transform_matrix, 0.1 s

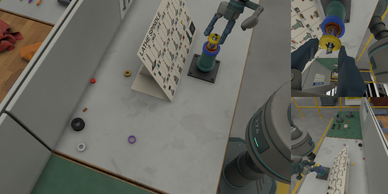R 285 -387 248, 26 47 -84, -77 63 11, 56. Base. Camera 591 341 1116, 1 -46 -89, -100 -2 1
matrix: -0.580 -0.772 0.258 0.285 -0.623 0.625 0.470 -0.387 -0.524 0.112 -0.844 0.248; gripper: 0.056
base: 0.000 0.000 0.000

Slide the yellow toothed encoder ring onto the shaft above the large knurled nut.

matrix: -0.580 -0.772 0.259 0.284 -0.624 0.626 0.468 -0.386 -0.524 0.110 -0.845 0.236; gripper: 0.049
